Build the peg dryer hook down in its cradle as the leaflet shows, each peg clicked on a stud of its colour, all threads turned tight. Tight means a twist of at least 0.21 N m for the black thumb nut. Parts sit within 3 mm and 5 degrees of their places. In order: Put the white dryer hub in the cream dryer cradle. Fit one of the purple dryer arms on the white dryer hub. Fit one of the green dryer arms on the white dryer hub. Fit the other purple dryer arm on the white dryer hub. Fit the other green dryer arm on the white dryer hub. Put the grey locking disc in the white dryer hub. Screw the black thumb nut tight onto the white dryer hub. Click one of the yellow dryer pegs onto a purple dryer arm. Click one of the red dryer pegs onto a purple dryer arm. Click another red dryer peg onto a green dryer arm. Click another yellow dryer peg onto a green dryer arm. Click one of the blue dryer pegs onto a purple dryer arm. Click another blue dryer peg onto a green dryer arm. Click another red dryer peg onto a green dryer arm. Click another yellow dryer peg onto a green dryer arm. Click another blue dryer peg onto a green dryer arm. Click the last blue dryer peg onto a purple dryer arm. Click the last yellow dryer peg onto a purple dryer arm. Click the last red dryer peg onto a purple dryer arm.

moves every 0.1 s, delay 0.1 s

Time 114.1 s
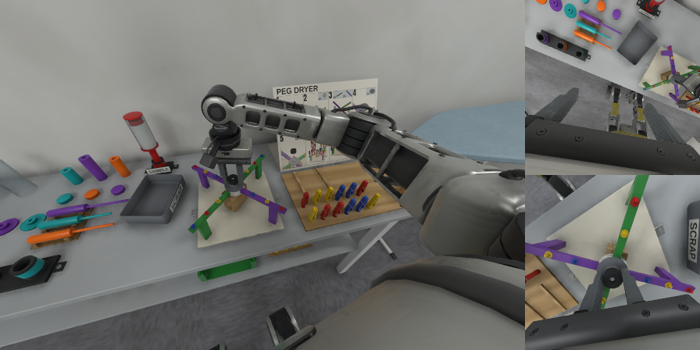C545 R480592337500600500401500513030e550549329 L408516297500600500591500542110e397483229 E476545

R500501500500554500500
R500501500500554500500
R500501500500553500500
R500501500500546500500
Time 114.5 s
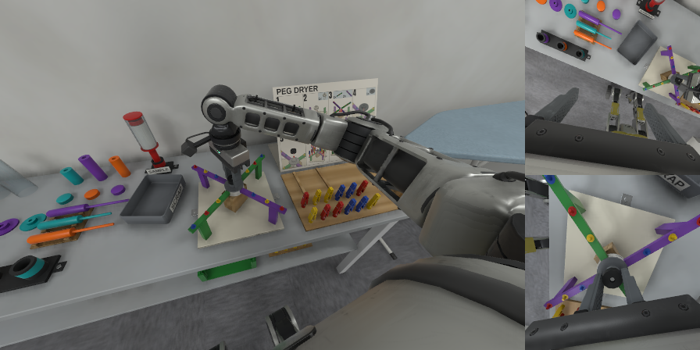C545 R480592337500600500442500581030e550551329 L408516297500600500591500542110e397483229 E476545

R500501500500536500500
R500501500500521500500e500500500
hold
R500501500500501500500
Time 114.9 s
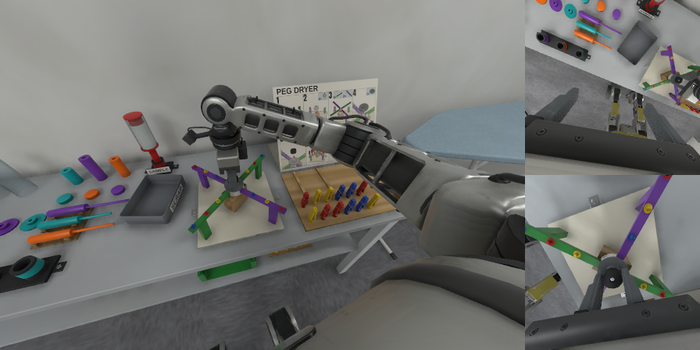C545 R479592337500600500483500598030e549553328 L408516297500600500591500542110e397483229 E476545

hold
R500501500500500500510
hold
hold
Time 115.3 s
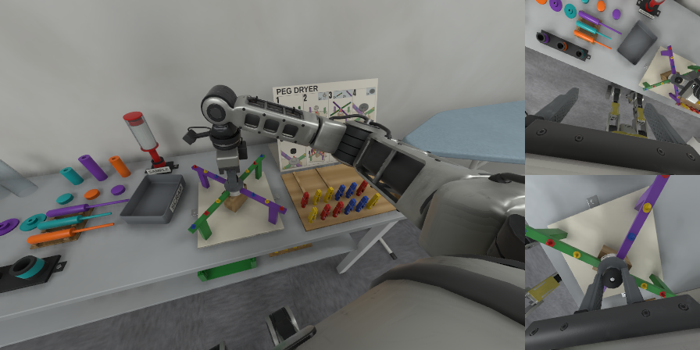C545 R480592337500600500483500599040e549553328 L408516297500600500591500542110e397483229 E476545

hold
R500500500500497500500
R500499500500485500500
R500498500500470500500
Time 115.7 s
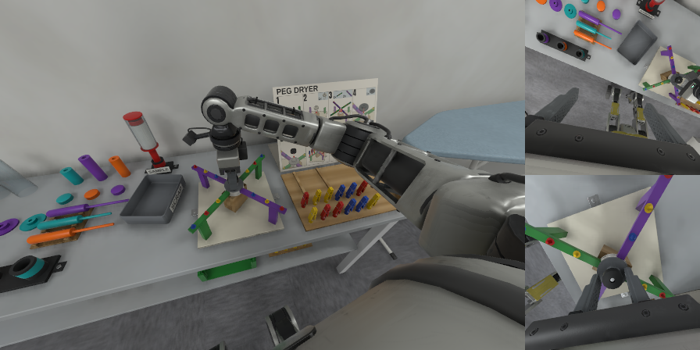C545 R480592337500600500478500598040e549553328 L408516297500600500591500542110e397483229 E476545

R500499500500458500500
R500500500500450500500
R500500500500447500500
R500500500500446500500e502492502
